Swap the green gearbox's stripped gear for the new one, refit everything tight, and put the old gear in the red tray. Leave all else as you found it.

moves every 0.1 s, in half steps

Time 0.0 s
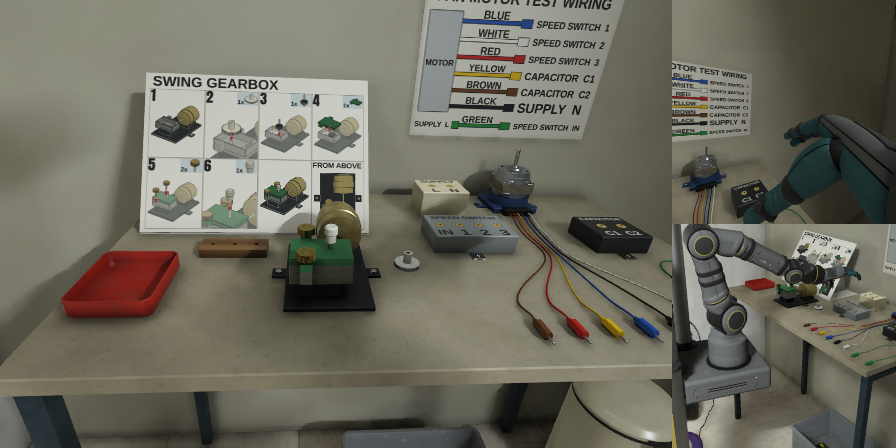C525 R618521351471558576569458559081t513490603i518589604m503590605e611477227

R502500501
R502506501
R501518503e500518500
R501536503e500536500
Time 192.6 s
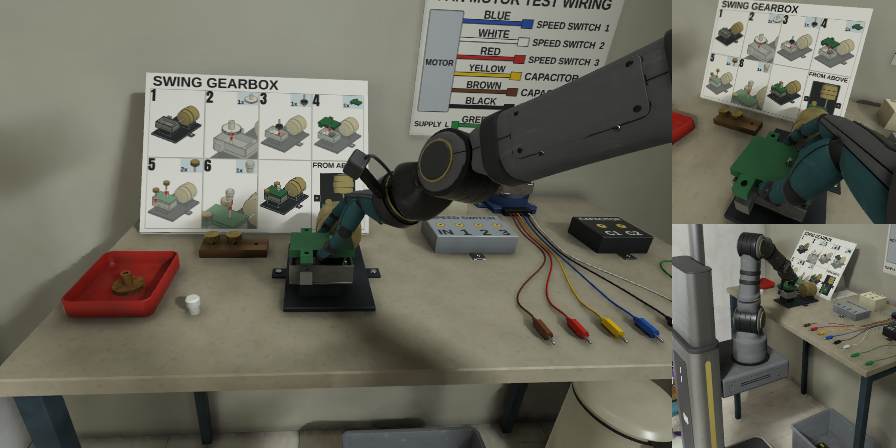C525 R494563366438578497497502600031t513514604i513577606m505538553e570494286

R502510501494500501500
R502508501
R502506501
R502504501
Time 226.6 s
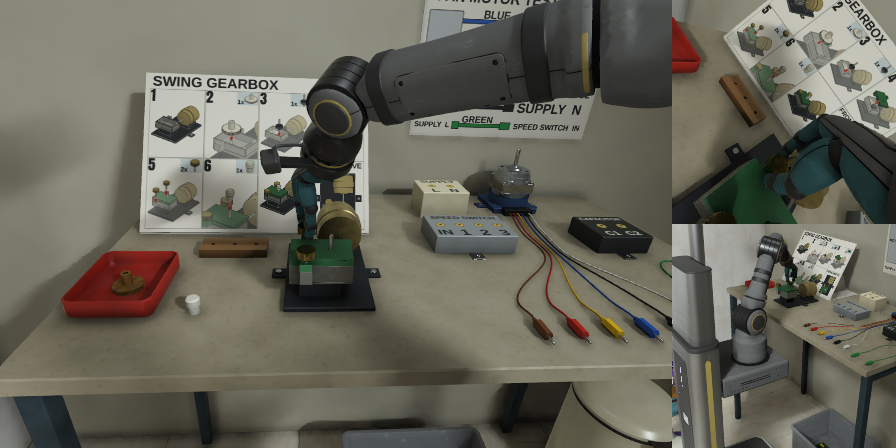C525 R487562376500600498479502598010t512524604i513555606m506537554e559502308

R503498499503646499500
R503498499504640498500
R501498498502630497500
R501500498502608497500
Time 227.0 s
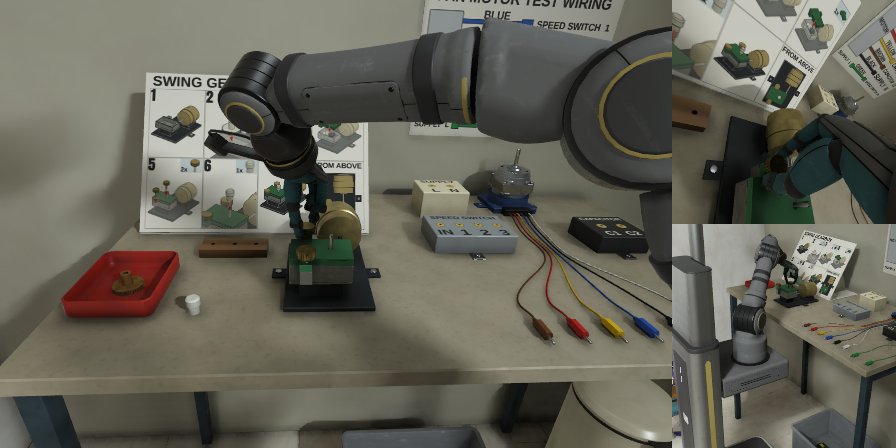C525 R487562376499600500560501580010t512523605i513554606m506537553e542513314

R502500497501568498500
hold
hold
hold
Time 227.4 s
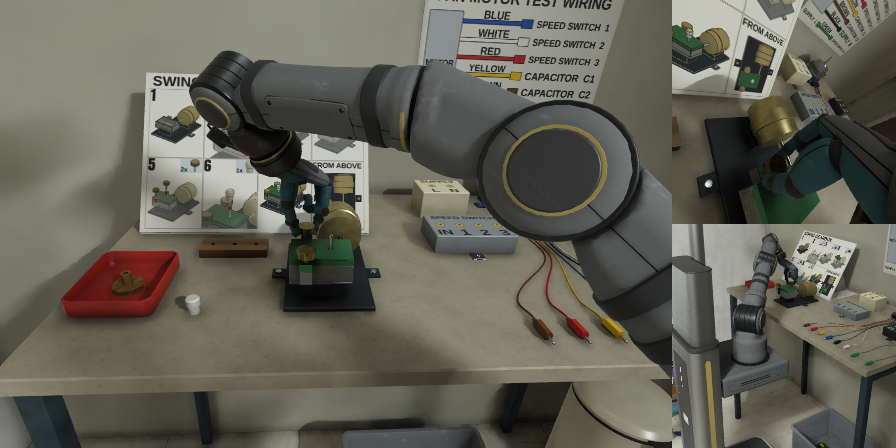C525 R487562376499600501581500559010t513523605i513554606m506537553e534522316

R501500498498484499500t503514496i502485495m500501499
R501498498498462499500t501506498i501493498m500500499
R500498500500426500500t500499500i500501500m500499500
R500498500500394500500m500499501e593414472
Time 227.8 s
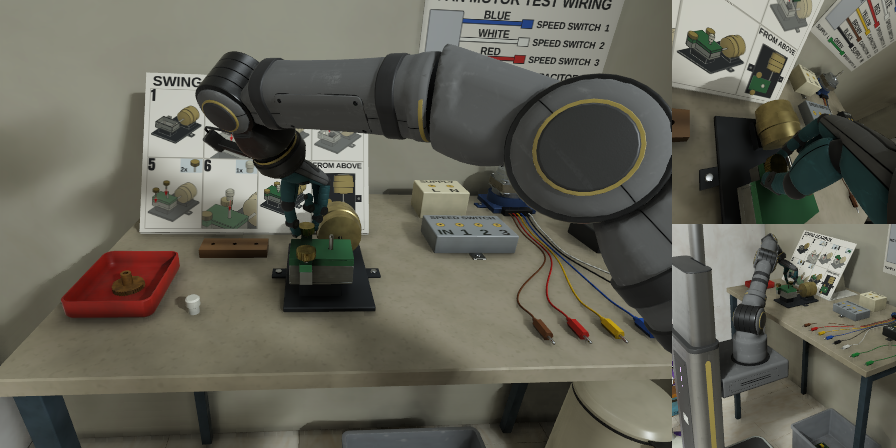C525 R487562376500600500572500569011t514523605i513555606m506538553e539516315

R501498498500374500500t499498500i500501500
R501498498500366500500t499497500i500501500
R501498498499364502500t499495500i500504500
R503498499499364502500t499497500i500504499m500500504
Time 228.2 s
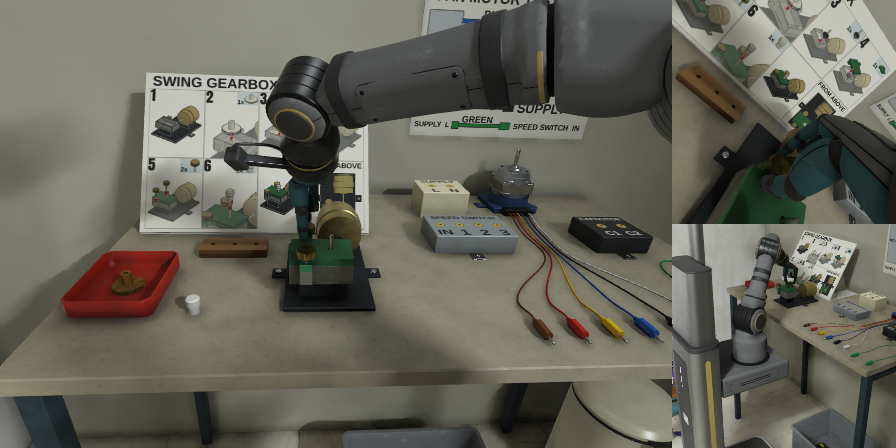C525 R487562376501600499494501600016t513519605i513558606m506537554e557503309

R503498499499364502500i500503499m500500505
R502498504501364503500t500501500i500501500m500499506e581516549
R501496506501364503500m499500505
R503492507499364504500i500499500
